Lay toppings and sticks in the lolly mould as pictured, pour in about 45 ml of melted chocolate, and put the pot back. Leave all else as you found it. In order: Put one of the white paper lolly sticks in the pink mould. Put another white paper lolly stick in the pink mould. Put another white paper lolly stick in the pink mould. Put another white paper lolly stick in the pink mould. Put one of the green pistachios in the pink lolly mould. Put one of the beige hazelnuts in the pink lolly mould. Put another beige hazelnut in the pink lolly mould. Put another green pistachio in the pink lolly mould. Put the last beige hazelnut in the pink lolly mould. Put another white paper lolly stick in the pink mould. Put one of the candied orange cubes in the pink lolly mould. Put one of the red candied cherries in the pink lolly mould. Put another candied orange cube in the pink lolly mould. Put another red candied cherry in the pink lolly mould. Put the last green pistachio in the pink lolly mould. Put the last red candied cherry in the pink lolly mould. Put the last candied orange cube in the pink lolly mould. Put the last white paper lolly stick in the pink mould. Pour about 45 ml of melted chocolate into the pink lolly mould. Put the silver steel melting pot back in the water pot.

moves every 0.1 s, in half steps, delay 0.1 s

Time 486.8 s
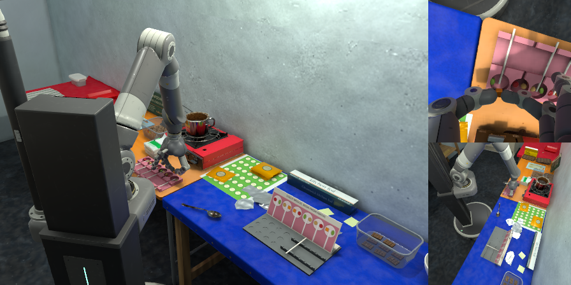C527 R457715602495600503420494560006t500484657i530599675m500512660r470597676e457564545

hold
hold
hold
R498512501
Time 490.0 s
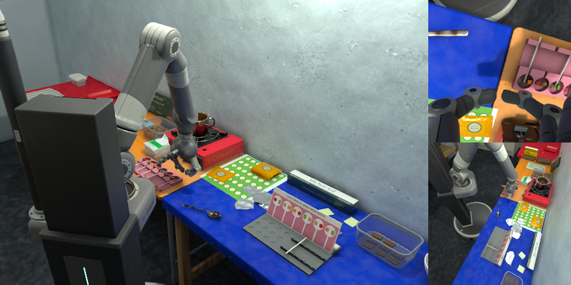C527 R472707587494600506421492561007t500483657i530622660m500513659r470623659e463556529

R576494427501506502500i500503497m500502501
R576496427501504502500i500503497
R574500428500504500500i500503497r500503497
R574502428500506500500i500506494
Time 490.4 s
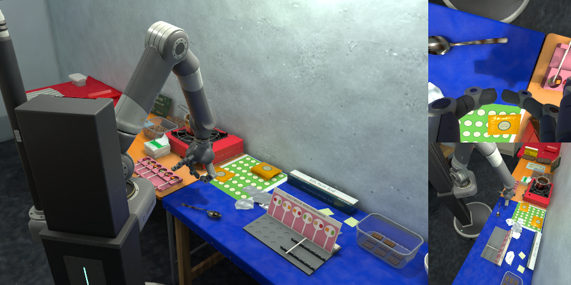C527 R489705571493599507423490563007t500484657i530619662m500514660r470622660e470554516

R574500428501506502500r500504496
R576500427
R576500427500504500500
R575500429500506500500r500504496
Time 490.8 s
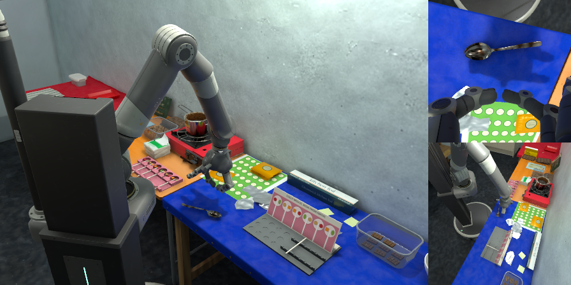C527 R503705557492599508426488566008t500484657i530619662m500514660r470622659e476555505

R575500429501506502500
R574502428501506502500
R576500427
R574500428500504500500i500503497
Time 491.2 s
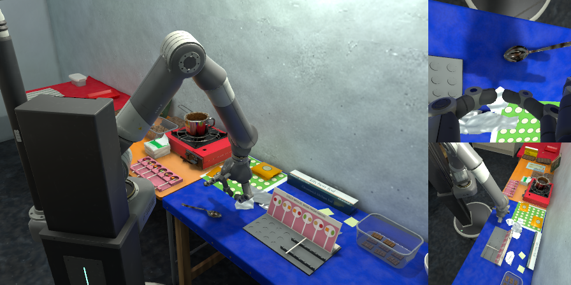C527 R522706538491599510429487569008t500484657i530619662m500514660r470622660e482558495

R574500428500506500500
R574502428500506500500i500506495
R576502427501506502500
R574508428501506502500
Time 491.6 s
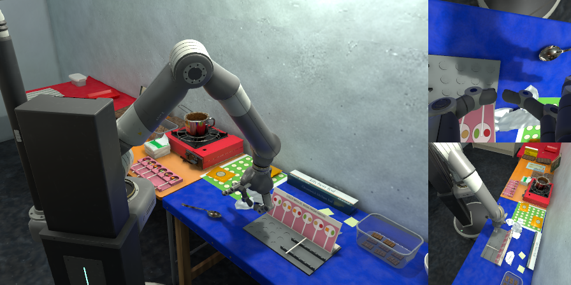C527 R539706522491599510431486571008t500484657i530618663m500514660r470622660e488562486

R575514429500504500500
R573520430500504500500
R573526430
R569532435
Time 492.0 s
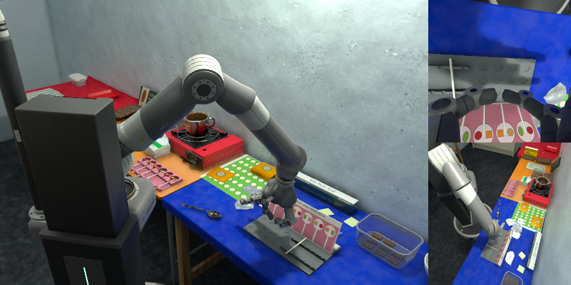C527 R555708506489599511434484573008t500484657i530624657m500514660r470622660e496571478

R561534442499502498500
R544528457
R528518471502502499500
R514508487
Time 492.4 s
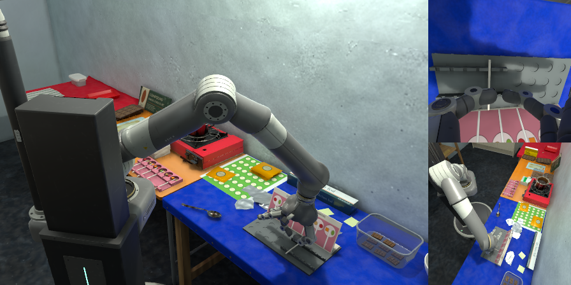C527 R569715493489599512435484574008t500484657i530624657m500514660r470622660e503581472

R503502496499500498500
R500500500
hold
R500502500
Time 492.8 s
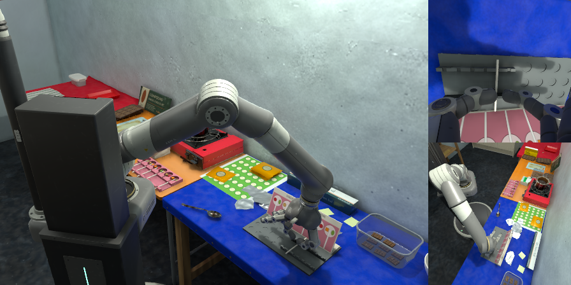C527 R570717492490599512435484574008t500484657i530624657m500514660r470622660e504583471

R500512500
R500524500500502500500
R500526500
R500522500
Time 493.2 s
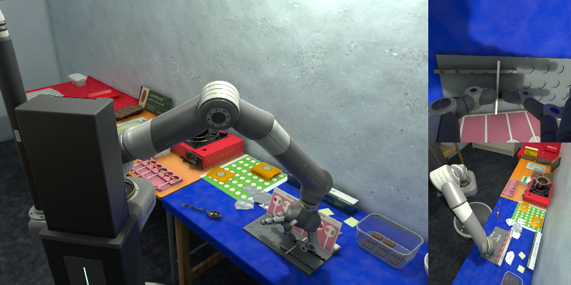C527 R571719491490599512436484575008t500484657i530624657m500514660r470622660e505585471

R500512500
hold
hold
Rt500504500m500496500r500503497
Rm500495500
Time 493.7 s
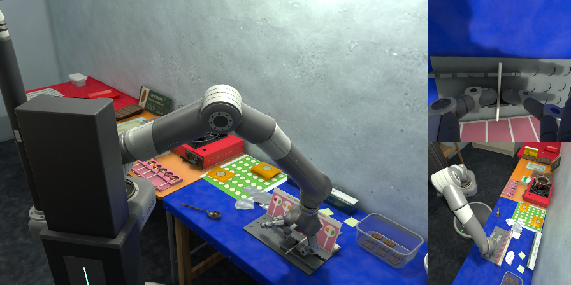C527 R571722491490599512436484575008t500484657i530624657m500514660r470622660e507587471

Rt500504500m500495500
Rt500504500m500495500
hold
Rt500499500m500499499
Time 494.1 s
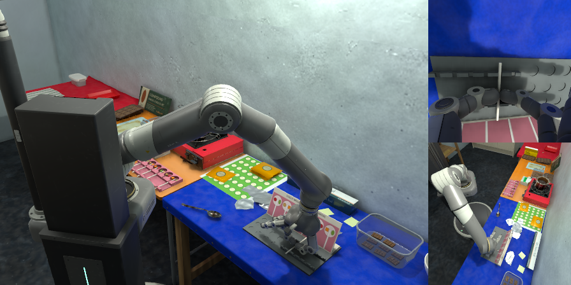C527 R571722492490599512436484575000t500488657i530624657m500509660r470621660e506587471

Rt500500499i500498501m500498498r500502498
R500494500i500496503r500499500
R500484500i500496503m500497499r500499501
R500474500t500501500i500493505
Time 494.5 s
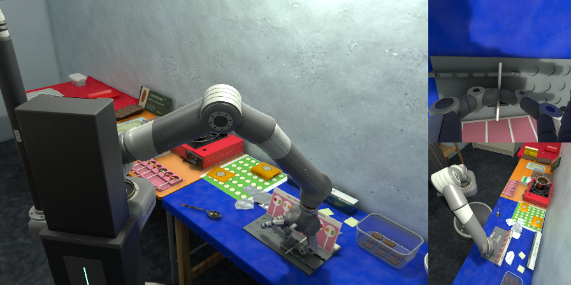C527 R571722492490599512436484575000t500488657i530622659m500508660r470619662e506586471

R500470500i500494505r500501499
R500474500i500495504
R500478500i500497503
R500488500r500498501
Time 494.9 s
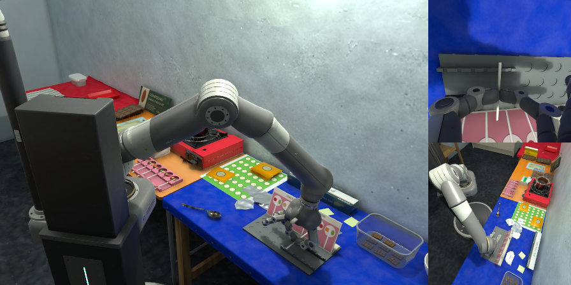C527 R571716492490599512436484575000t500487658i530616664m500508660r470618663e504583471

Ri500498501r500497502
R500500500i500499500r500496503
Rr500497502
R496498502
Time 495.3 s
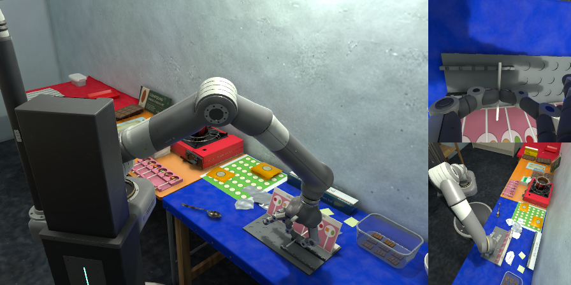C527 R571715492490599512436484575000t500487658i530613666m500508660r470615665e504582471

R485492511
R472484524i500500501
R451476541
R433472556
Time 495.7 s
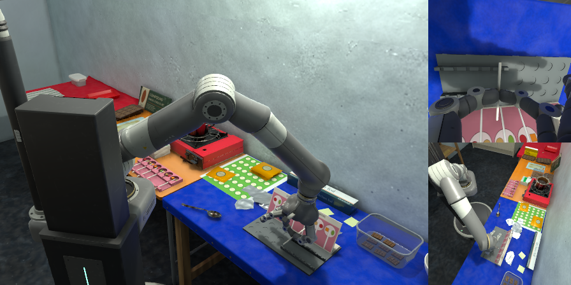C527 R568713494490599512436484575000t500487658i530614665m500508660r470613666e502579473

R423472563i500503498
R421476566i500504497
R419484567498498501500
R417490568
